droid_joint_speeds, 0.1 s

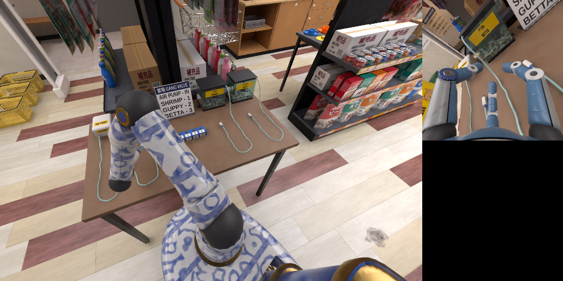R joints 2 48 27 122 49 -80 135, 620 15 905, 83 -48 -26, -39 -18 -90, 40, tips 0 -28 146, 24 14 146, -24 14 146. Torso joints 498. Camera -5 97 1518, 46 -45 -77, -70 -72 0

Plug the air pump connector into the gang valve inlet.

[0.44, 0.42, 0.97, -0.58, 0.58, -0.32, -0.36, 0.71, 0.000, 0.000, 0.000, 0.000, 0.000, 0.000, 0.000, 0.000, 0.000, -0.002]
